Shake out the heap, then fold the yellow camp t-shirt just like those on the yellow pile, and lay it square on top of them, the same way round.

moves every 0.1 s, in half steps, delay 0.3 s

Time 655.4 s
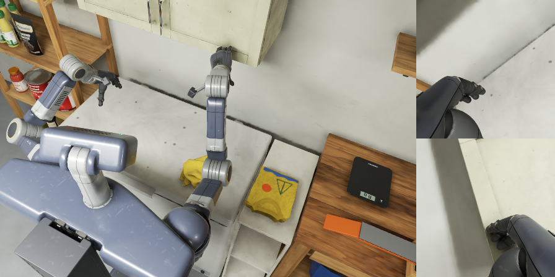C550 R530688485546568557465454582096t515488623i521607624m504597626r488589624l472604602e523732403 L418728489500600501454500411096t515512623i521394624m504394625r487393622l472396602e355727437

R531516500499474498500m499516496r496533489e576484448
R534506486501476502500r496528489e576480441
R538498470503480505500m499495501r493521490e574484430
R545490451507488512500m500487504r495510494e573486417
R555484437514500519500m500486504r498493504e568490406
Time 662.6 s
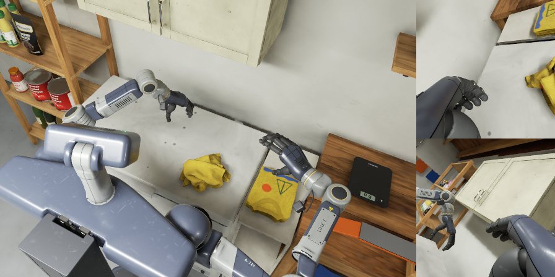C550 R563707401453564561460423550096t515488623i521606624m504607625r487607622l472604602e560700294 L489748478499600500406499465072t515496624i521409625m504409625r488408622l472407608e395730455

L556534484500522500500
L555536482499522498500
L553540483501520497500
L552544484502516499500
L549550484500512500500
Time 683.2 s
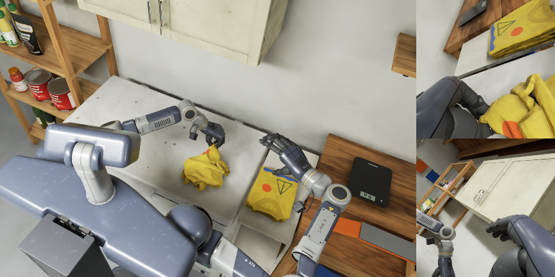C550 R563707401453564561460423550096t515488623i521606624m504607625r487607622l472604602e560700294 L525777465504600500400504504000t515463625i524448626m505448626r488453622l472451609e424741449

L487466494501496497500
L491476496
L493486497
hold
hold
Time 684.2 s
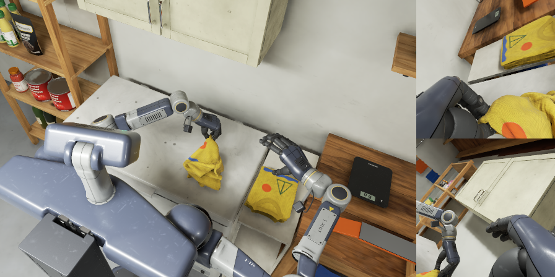C550 R563707401453564561460423550096t515488623i521606624m504607625r487607622l472604602e560700294 L521763463508600500400508498000t515463625i524448626m505448626r488452622l472451609e418738452

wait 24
L493480497500496496500
L488458496500494493500
L482434494503490489500
L481420493502488487500e480476513
L480412491502488487500
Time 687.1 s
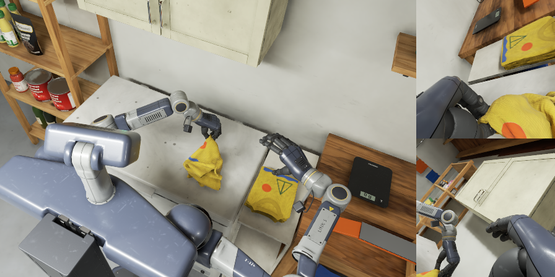C550 R563707401453564561460423550096t515488623i521606624m504607625r487607622l472604602e560700294 L521761463510600500401509496000t515463625i524448626m505448626r488452622l472451609e418738452

L480412491502488487500
L481412493503488486500
L482412494503488486500
L482412494502488487500e492466510
L483412492502488487500e492462510
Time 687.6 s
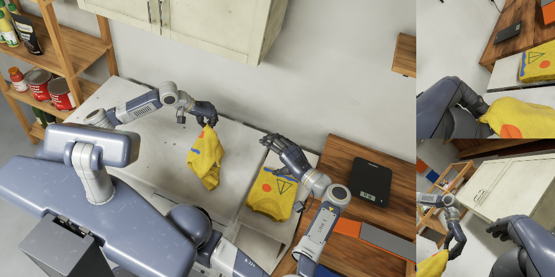C550 R563707401453564561460423550096t515488623i521606624m504607625r487607622l472604602e560700294 L517740461521598503403521486000t514462625i524448626m505447626r488452622l472451609e413733455

L484412493503488486500e495464508
L485412495505488485500e497464507
L485412495505488485500e499464506
L484412493505488485500m500511494e500462504
L484412493507488484500e502462503
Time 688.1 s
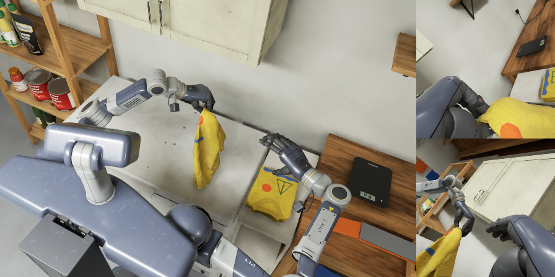C550 R563707401453564561460423550096t515488623i521606624m504607625r487607622l472604602e560700294 L514716460533594509409534476000t514462625i524448626m505447627r488452622l472451609e411723457

L485412495507488484500e499460503
L485412495505488485500e503456501
L487412494506488487500e504456500
L488414496508488486500e510452496
L488414496507488484500e508454495
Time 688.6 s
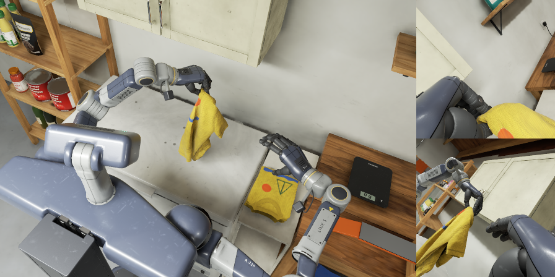C550 R563707401453564561460423550096t515488623i521606624m504607625r487607622l472604602e560700294 L511692459544588518418548468000t513462625i523449626m503447627r488452622l472451609e411712458

L488422496505490485500e506458494
L491434496504492488500
L493448497504494491500
L494464499503494493500
L494482499
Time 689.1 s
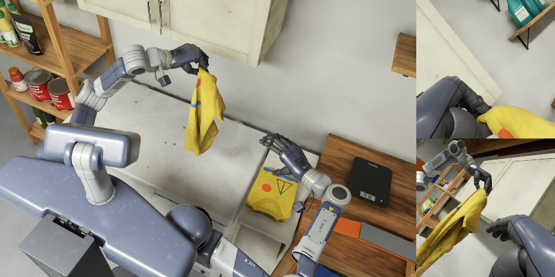C550 R563707401453564561460423550096t515488623i521606624m504607625r487607622l472604602e560700294 L509668459553580528429560463000t513462625i523449626m503447627r488452622l472451609e412699457

hold
hold
hold
hold
hold
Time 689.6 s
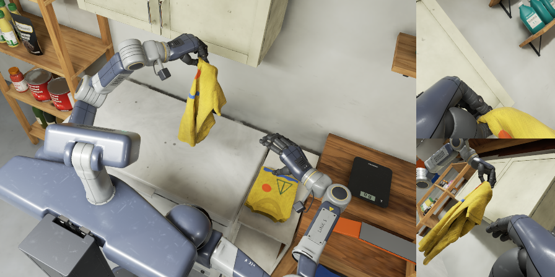C550 R563707401453564561460423550096t515488623i521606624m504607625r487607622l472604602e560700294 L508660458556577532434564461000t513462625i523449626m503447627r488452622l472451609e414695456

L494500499
hold
hold
hold
hold
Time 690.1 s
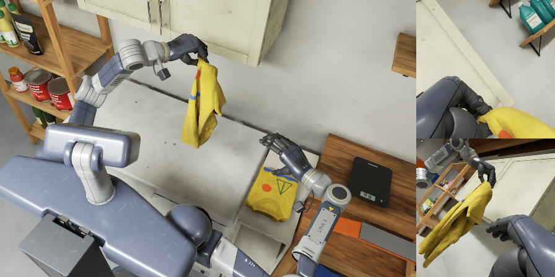C550 R563707401453564561460423550096t515488623i521606624m504607625r487607622l472604602e560700294 L508660458556577532434564461000t513462625i523449626m503447627r488452622l472451609e413695456

hold
hold
L497566499
L497610499e472586515
L496524500e490518504
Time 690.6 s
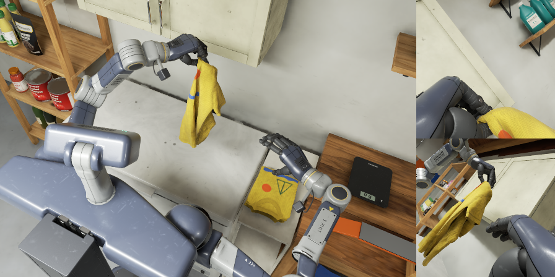C550 R563707401453564561460423550096t515488623i521606624m504607625r487607622l472604602e560700294 L508660459556577532434564461000t513462625i523449626m503447627r488452622l472451609e413695456

L494424499e515440490
L496480493e502488499
L497570492e482558509
L497518502e497514502
L495428503e518446491
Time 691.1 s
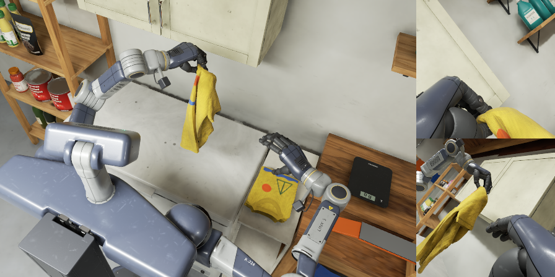C550 R562707402453564560460423551096t515488623i521606624m504607625r487607622l472604602e560700294 L508665459556577532434564461000t513462625i523449626m503447627r488452622l472451609e412698457

L495482496e506490499
L497572495e485554507
L497516499e497514502
L496414500e520438490
L494414494
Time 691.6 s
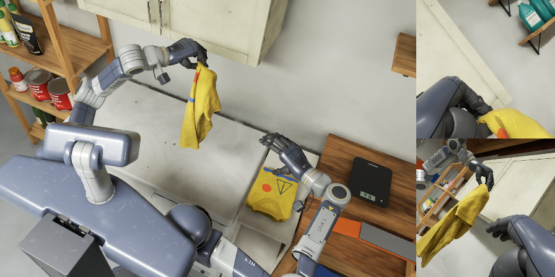C550 R563707401453564561460423550096t515488623i521606624m504607625r487607622l472604602e560700294 L508667459556577532434564461000t513462625i523449626m503447627r488452622l472451609e412700457

L496468493
hold
L497500502
hold
hold
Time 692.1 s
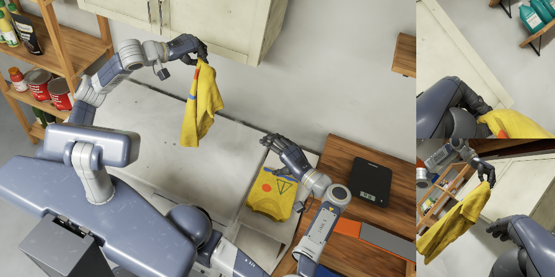C550 R563707401453564561460423550096t515488623i521606624m504607625r487607622l472604602e560700294 L508660458556577532434564461000t513462625i523449626m503447627r488452622l472451609e413695456

hold
hold
hold
hold
hold
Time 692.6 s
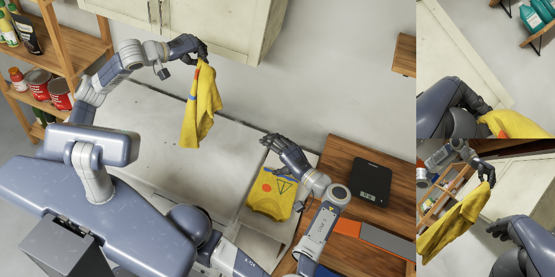C550 R563707401453564561460423550096t515488623i521606624m504607625r487607622l472604602e560700294 L508660459556577532434564461000t513462625i523449626m503447627r488452622l472451609e413695456

hold
hold
hold
hold
hold
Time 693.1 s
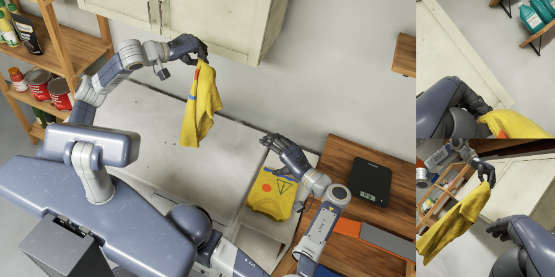C550 R563707401453564561460423550096t515488623i521606624m504607625r487607622l472604602e560700294 L508660459556577532434564461000t513462625i523449626m503447627r488452622l472451609e413695456

hold
hold
hold
hold
hold
hold
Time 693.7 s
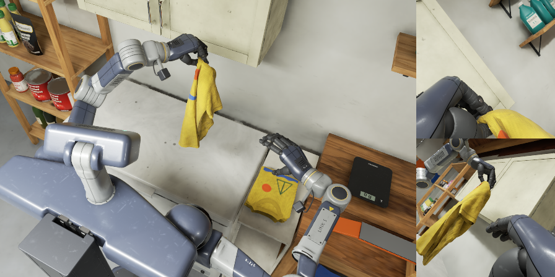C550 R563707401453564561460423550096t515488623i521606624m504607625r487607622l472604602e560700294 L508660459556577532434564461000t513462625i523449626m503447627r488452622l472451609e413695456

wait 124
L492498498500508500500
L488498500501516497500
L483498503500524496500
L478496502500530496500
L478496502500532496500
L479496501500534496500
L479496501500534496500
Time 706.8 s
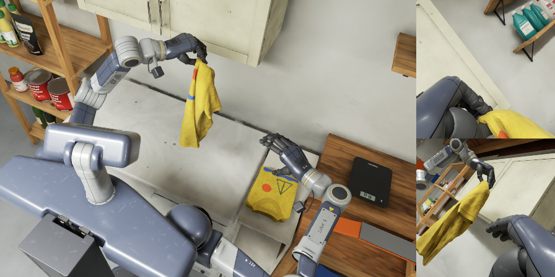C550 R563707401453564561460423550096t515488623i521606624m504607625r487607622l472604602e560700294 L507660458560576526431565469000t513462625i523449626m503447627r488452622l472451609e412699457

L479496501500534496500
L480498503500532496500
L480498503500532496500
L479496501501534497500e512508500
L479496501501534497500e513502499
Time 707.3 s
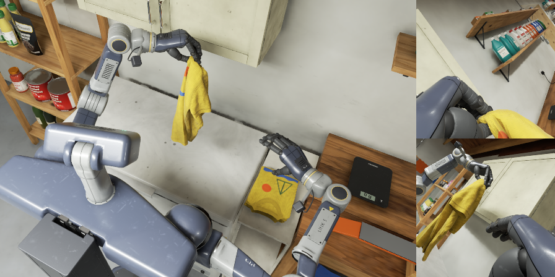C550 R563707401453564561460423550096t515488623i521606624m504607625r487607622l472604602e560700294 L502659459568573505427568492000t513461625i523449626m503447627r488452622l472451609e412708458

L480498503500534496500e516500499
L482498502500534496500
L482496502500532496500
L481496500500532496500
L481496500500534496500
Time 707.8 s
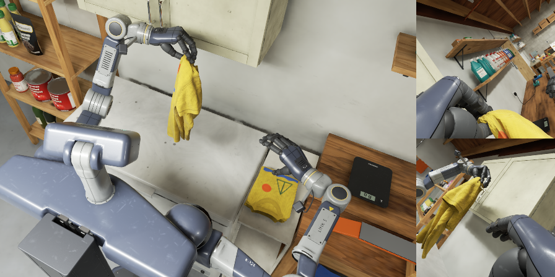C550 R563707401453564561460423550096t515488623i521606624m504607625r487607622l472604602e560700294 L497659459569571483431571514000t513461625i523449626m503447627r488452622l472451609e416710457

L482496502501534497500
L485496502501530497500
L486496500501524497500
L487498498499518498500
L490498499499514498500
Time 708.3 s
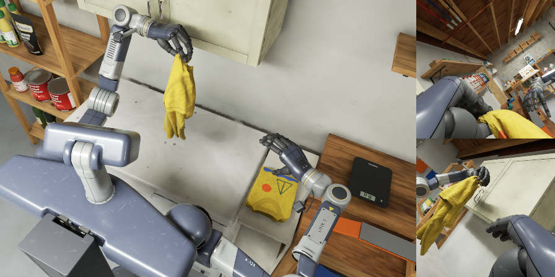C550 R563707401453564561460423550096t515488623i521606624m504607625r487607622l472604602e560700294 L493658459562568462442573535000t514461625i523449626m503447627r488452622l472451609e422706456

hold
hold
hold
hold
hold
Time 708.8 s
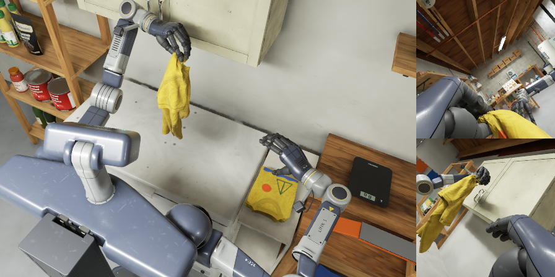C550 R563707401453564561460423550096t515488623i521606624m504607625r487607622l472604602e560700294 L491657459557567452449575543000t514461624i523449626m503447627r488452622l472451609e425700455

hold
hold
hold
hold
hold
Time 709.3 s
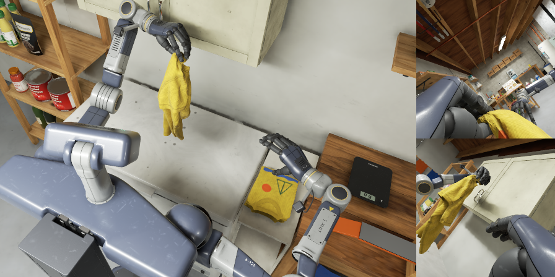C550 R563707401453564561460423550096t515488623i521606624m504607625r487607622l472604602e560700294 L491657459557567452449574543000t514461624i523449626m503447627r488452622l472451609e425701455

hold
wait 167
Re499478506
Re495460508
R497496507500504500500t500512502i500487502m500492500r500492500l500495503
R499490524503510501500t500516502i500483502m500488500r500488500l500491505
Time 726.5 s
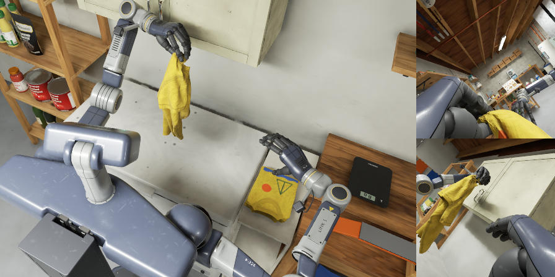C550 R563707401453564561460423550096t515488623i521606624m504607625r487607622l472604602e560700294 L491657459557567452449575543000t514461624i523449626m503447627r488452622l472451609e425701455

R499482543508518502500t500515501i500485501m500489500r500488500e506498510
R499474562511524503500t500510500i500489500m500488500r500488500l501490504e507498512
R499472571513530502500t500508500i500496500m500488500r500488500l501490503e509506511
R502472567514532500500t500503500i500496500m500489500r500490500l501491502e510510513 L494500499
R506474560513532502500t500503500i500497500m500495500r500495500l500495501e510512513
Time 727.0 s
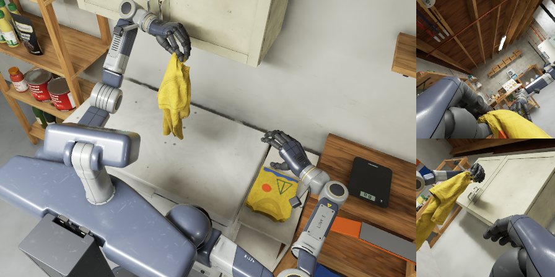C550 R563705407457562566465422551076t515502625i521590626m504596625r487596622l472597606e559694295 L491657459557567452449574543000t514461624i523449626m503447627r488452622l472451609e425700455

R510476550511534503500t500500499i500499500m500500499r500498500
R511478545509534504500t500509499i500495499m500499499
R514478541509534504500t500499500i500500499m500499500
R512480538508534505500t500508500i500495500m500496500
R511484533506534506500t500498500i500502500m500499500
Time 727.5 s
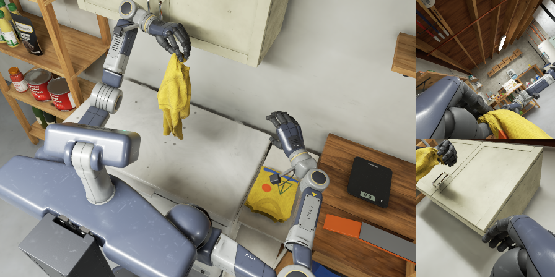C550 R566698425478553582481416550060t515509625i521584626m504584625r487584622l473586609e562696298 L491657459557567452449575543000t514461624i523449626m503447627r488452622l472451609e425701455

R508488528505532508500t500499500
R507494522503526517500i500502500m500501500
R504498518501520525500
R503498517501518528500
R501498516501516528500
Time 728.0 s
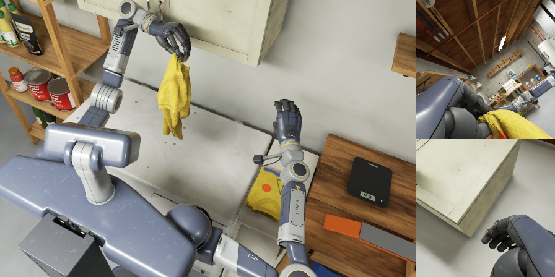C550 R571694435501548588502412548054t515513624i521582625m504582625r487584622l473586609e565702302 L491657459557567452449575543000t514461624i523449626m503447627r488452622l472451609e425701455

R500498514500516531500
R498498513500516531500
R496500512500516531500
R495498510499516529500
R494498509499514529500
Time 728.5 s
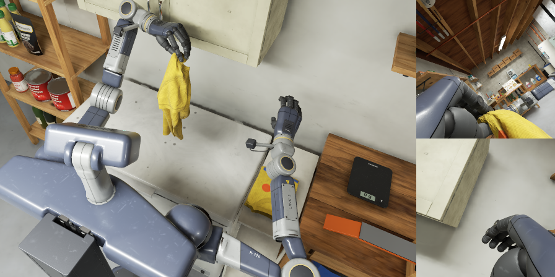C550 R573694441504548588533417544056t515511625i521583625m504582625r487584622l473586609e568707308 L491657459557567452449574543000t514461624i523449626m503447627r488452622l472451609e425701455

R490498506499508529500e507504526
R486498504496494528500e501480509
R485498502494484528500e495452492
R481496500494482528500e490436487
R476496499495482526500e488440489
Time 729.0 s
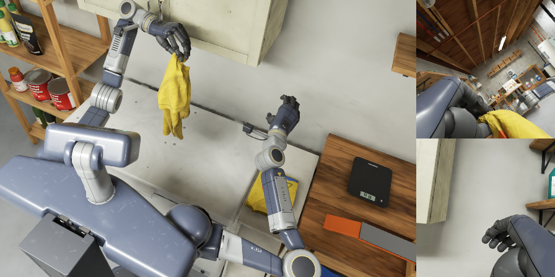C550 R572694444501549587561431539056t515511625i521583625m504582625r487584622l473586609e571710315 L491657459557567452449575543000t514461624i523449626m503447627r488452622l472451609e425701455

R471498499494482528500e490452495
R467496500495482529500e494472499
R464496499495484529500e503500508
R457498496495482529500e509526511
R450500496495480529500
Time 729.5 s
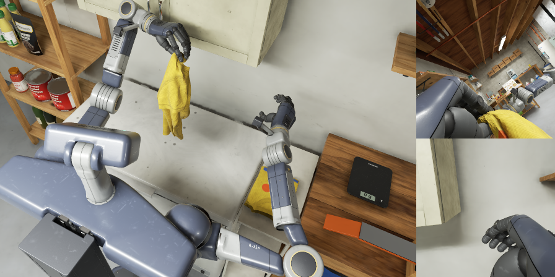C550 R565694444473551582569451553056t515511625i521583625m504582625r487584622l473586609e568696311 L491657459557567452449575543000t514461624i523449626m503447627r488452622l472451609e425701455

R446500493494480528500
R441498492494482528500
R438498491494482528500
R434498489495482529500
R436498488495482526500e505518511
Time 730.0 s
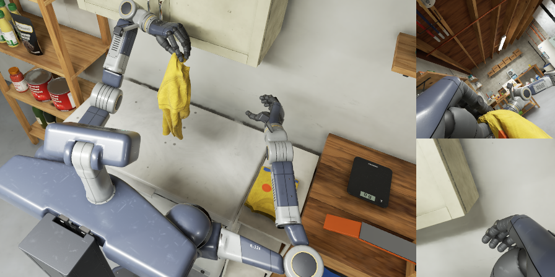C550 R553693443447544572569474567056t515511625i521583625m504582625r487584622l473586609e570701313 L491657459557567452449574543000t514461624i523449626m503447627r488452622l472451609e425701455

R442500489494484525500
R450498488496488519500
R461498491497490514500
R475500494498494508500
R488500496
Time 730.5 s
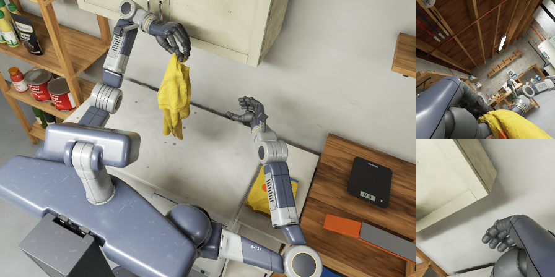C550 R535693440426531560561495579056t515511625i521583625m504582625r487584622l473586609e571707316 L491657459557567452449575543000t514461624i523449626m503447627r488452622l472451609e425701455

hold
R497498499500498500500
R497498499
R497498499500500500500
R499498498
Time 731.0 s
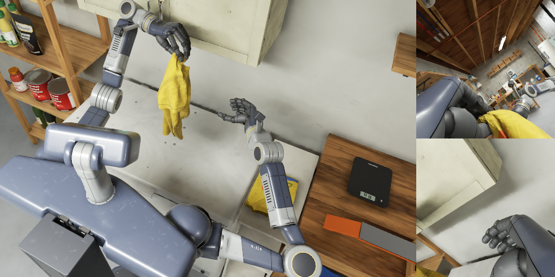C550 R530693439421526556558500581056t515511625i521583625m504582625r487584622l473586609e571708317 L491657459557567452449575543000t514461624i523449626m503447627r488452622l472451609e425701455

hold
hold
Re503510508
Re503528517
Re504544526
